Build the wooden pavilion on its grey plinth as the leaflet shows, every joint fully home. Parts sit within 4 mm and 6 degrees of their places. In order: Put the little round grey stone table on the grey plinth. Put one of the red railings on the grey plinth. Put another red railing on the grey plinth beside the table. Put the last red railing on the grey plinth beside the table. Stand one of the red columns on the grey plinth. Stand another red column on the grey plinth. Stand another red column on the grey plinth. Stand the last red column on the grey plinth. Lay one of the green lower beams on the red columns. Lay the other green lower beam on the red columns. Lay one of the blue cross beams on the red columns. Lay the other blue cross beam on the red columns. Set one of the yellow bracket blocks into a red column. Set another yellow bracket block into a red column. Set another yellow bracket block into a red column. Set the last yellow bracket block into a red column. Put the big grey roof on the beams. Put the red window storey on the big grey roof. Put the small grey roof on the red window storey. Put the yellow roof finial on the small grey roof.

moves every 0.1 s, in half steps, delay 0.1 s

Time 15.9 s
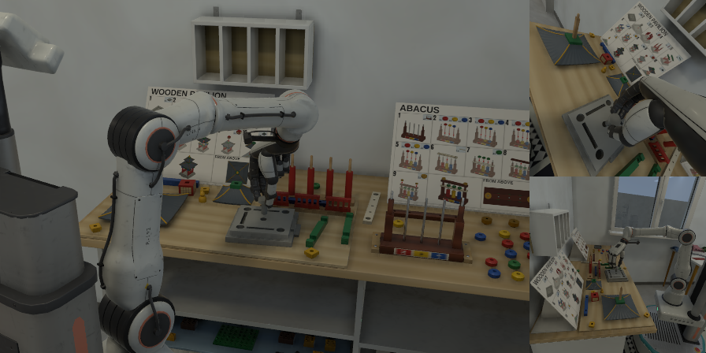C522 R506657598500600496465504594025t521543676i534590678m509589678r486561579l469559572e451582498

hold
hold
hold
R499504498
R497508499
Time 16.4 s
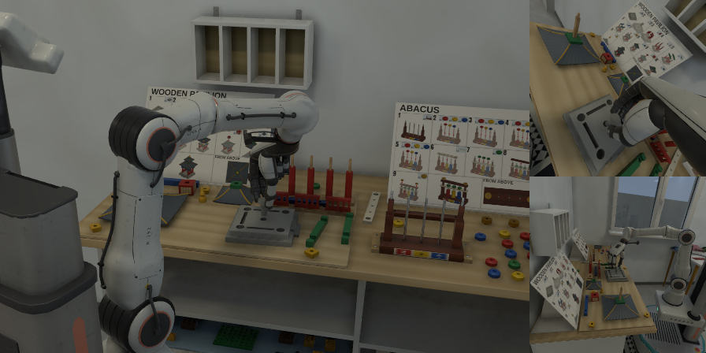C522 R506658598499600495465504594025t521543676i534590678m509589678r486561579l469559572e452582499

R497512499
R500512500
R500510500
R499508498
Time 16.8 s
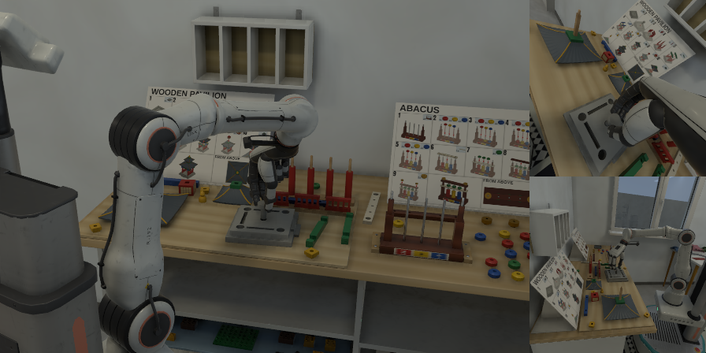C522 R506661598499600495465504594025t521543676i534590678m509589678r486561579l469559572e452582499

R499504498
hold
hold
R499504498
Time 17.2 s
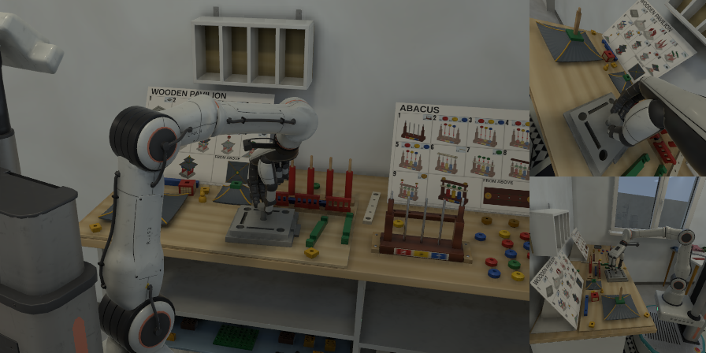C522 R506662598499600495465504594025t521543676i534590678m509589678r486561579l469559572e452582499

R499510498
R500512500
R502510499t501507498i499494498m500498499
R501506497t500502500i500498500m500499500
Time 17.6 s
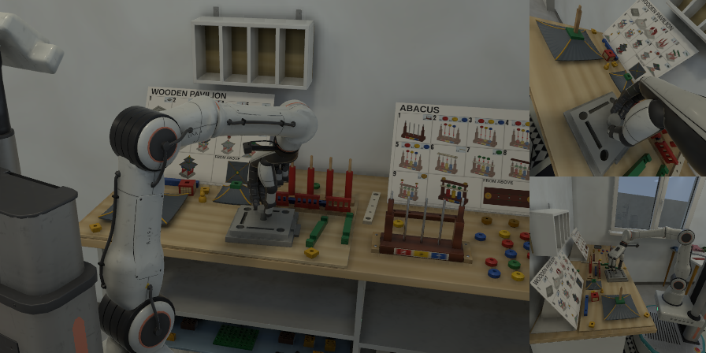C522 R506664598499600495465504594025t521543676i534590678m509589678r486561579l469559572e452582499

R499502498t500499500i500501500m500501500
R499500498t500499500i500502500m500502500
Rt500499500i500502500m500503500
Rt500498500i500503500m500503500
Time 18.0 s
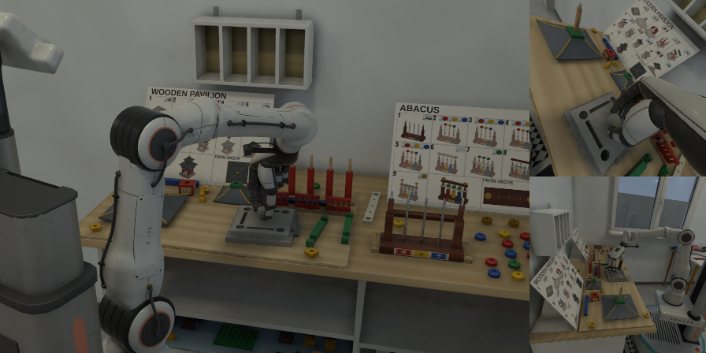C522 R506665598499600495465504594028t521541677i534591678m509590678r486561579l469559572e452582499

Rt500495500i500506500m500506500r500499502l500499502
Rt500494500i500506500m500507500
Rr500497508l501497507
Rr500498506l501498505
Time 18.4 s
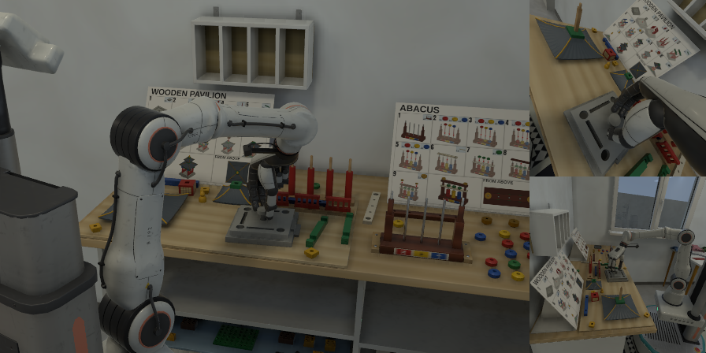C522 R506665598499600495465504594036t521538677i534595678m509594678r486560580l469558573e452582499

R502494499
R504480502500502500500r500500503l501498504
R514466510502508499500t501506500i500495500m500496500r500499507l501499506
R532456525502516499500i500494500
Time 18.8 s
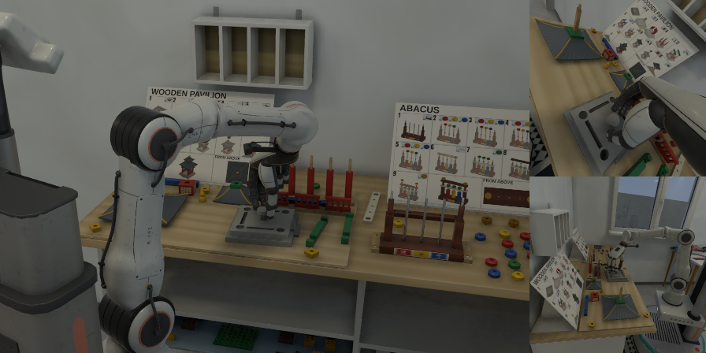C522 R506664598499600495465504594043t521534677i534598678m509599678r486558587l469556579e452582499

R551460536502524499500i500494500m500496500l500501503
R562470546502532499500t500504500i500495500m500496500
R570476551503536498500m500496500
R572480554503536498500m500499500
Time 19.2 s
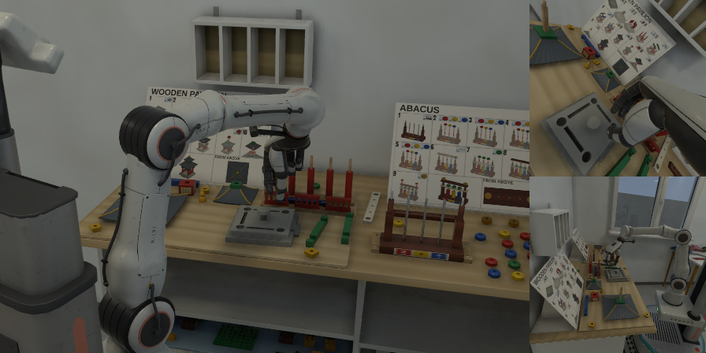C522 R516655605499600496482504598031t522541677i534591678m509594678r486557594l470555585e456583503

R569484553505534497500t500506498i499497499m500498499r500500498l500500498
R568490552504534495500t500501500i499500500m500498500r499500500l501500500
R559496545504530495500i500501500
R550510537504526495500r500500501l500500501
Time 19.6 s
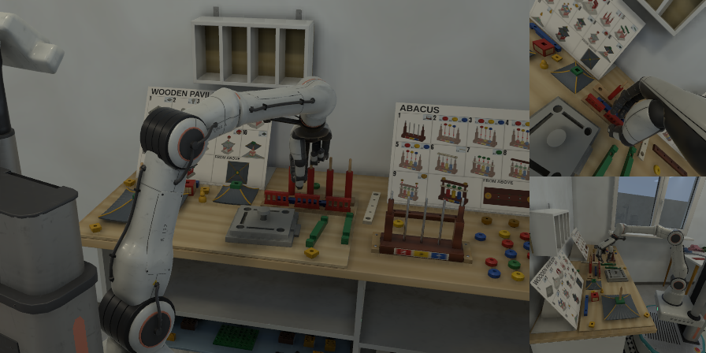C522 R530652616498600497505503600024t522545676i534588678m509591677r486557593l470555584e464586512

R536520527504518495500
R518524514505510497500
R508520505503504498500
hold
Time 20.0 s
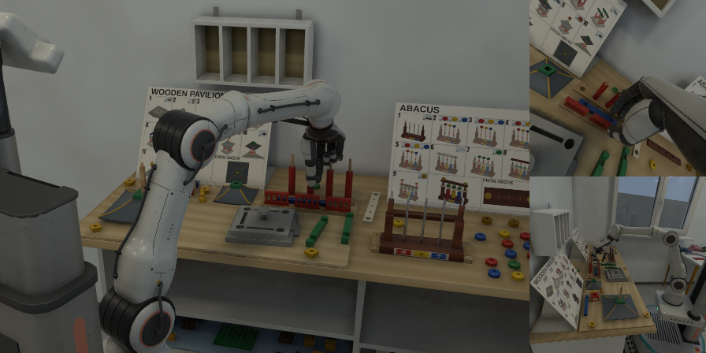C522 R540656624499600499522501598025t521543677i534590678m509590678r486557594l469555585e467589516

R499502498
hold
hold
R500504500
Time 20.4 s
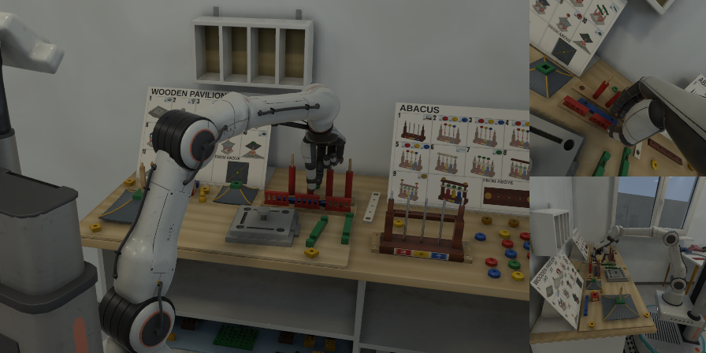C522 R540657624500600500522500597025t521543677i534590678m509590678r486557594l469555585e467589516

R500512500
R500526500
R499534498
R499534498
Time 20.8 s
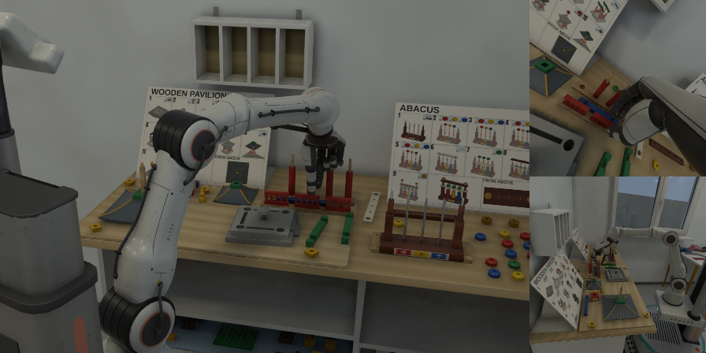C522 R540660624500600500522500597025t521543677i534590678m509590678r486557594l469555585e467589516

R499528498t500503500i500497500m500498500
R499518498t500506500i500494500m500496500
R499508498m500496500
Rt500505500i500494500m500496500
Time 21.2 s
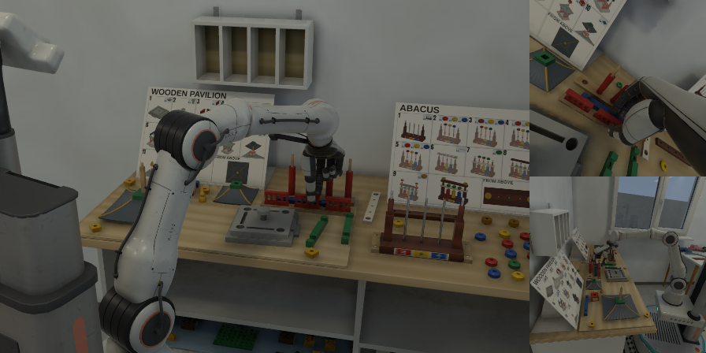C522 R540667624500600500522500597021t522546677i534587678m509588678r486557594l469555585e468589517

Rt500505500i500494500m500496500
Ri500494500m500496500
Rt500505500i500498500m500495500
Rt500500499m500495500
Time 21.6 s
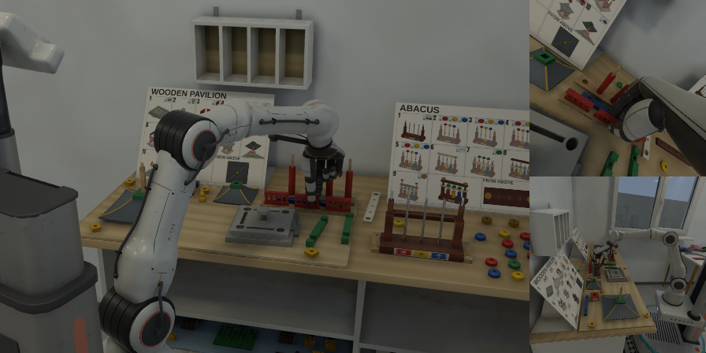C522 R540667624500600500522500597010t522551677i534581679m509583678r486557594l469555585e468589517

Rt500503499i499496499m501500500
Rt500509497i499493498m500498498r500500499l501500498
Rt501515496i498492498m500497498r500500496l501501496
Rt501518495i498491497m499494497
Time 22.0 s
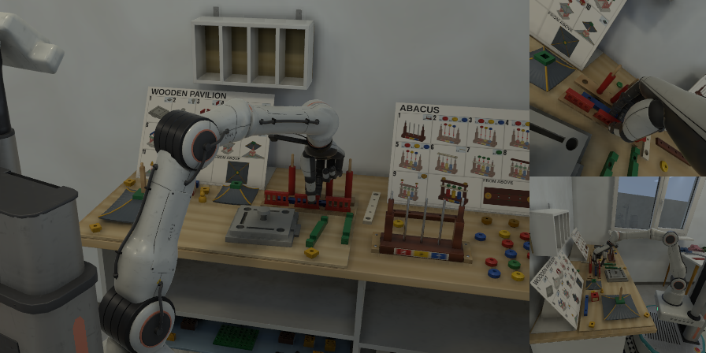C522 R540667624500600500522500597009t522550677i534580679m509581678r486557594l470555584e468589517

Rr500500496l501501496
R501496497i498490496r500500496l501501496
R501484497t502515495m500493497r500500496
R499470498r500501496l500501497
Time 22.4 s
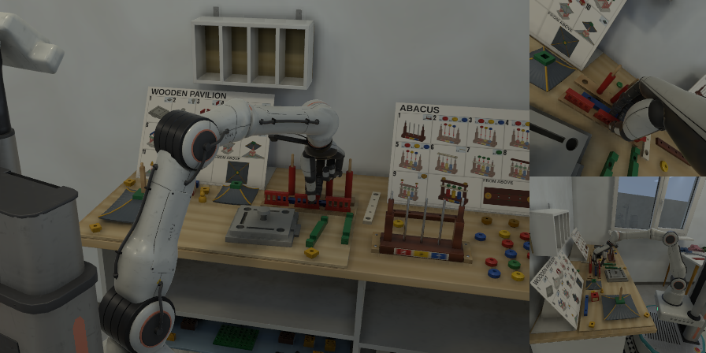C522 R540667624500600500522500597007t521553677i534580679m509581678r486557588l470557579e468589517

R496452498r500501496l500501497
R492440495
R481444488499500498500r499501496l500501497
R465460482
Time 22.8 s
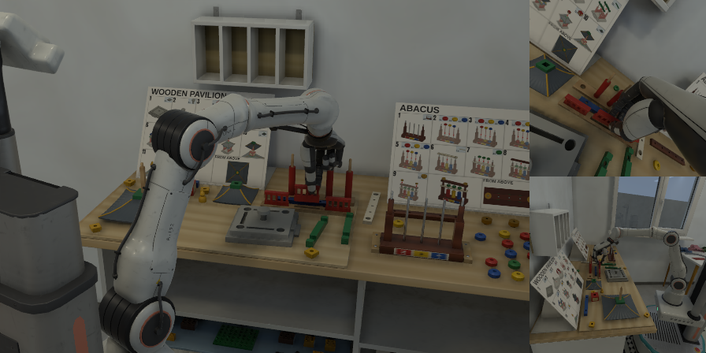C522 R540660624500600500522500597007t521552677i534580678m509581678r487558584l470558576e467588515

R445476473499498498500
R428488465r500502498l500501498
R419498461499498498500
R421506460499498498500
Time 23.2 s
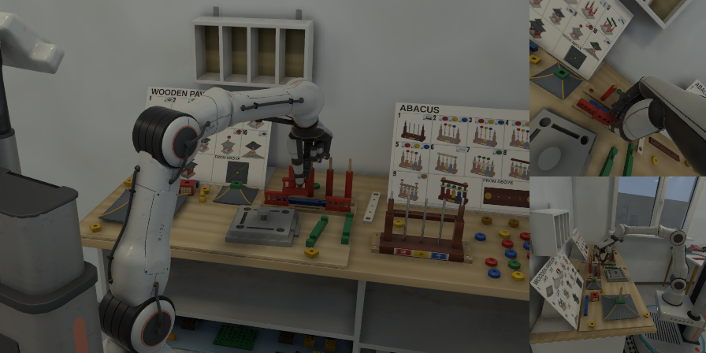C522 R529652618502600500522500598007t521552677i534580678m509581678r486559581l469559573e458584507

R431510465500498500500i498491497r499502499
R447512472500498500500
R465514482
R481516488498498501500
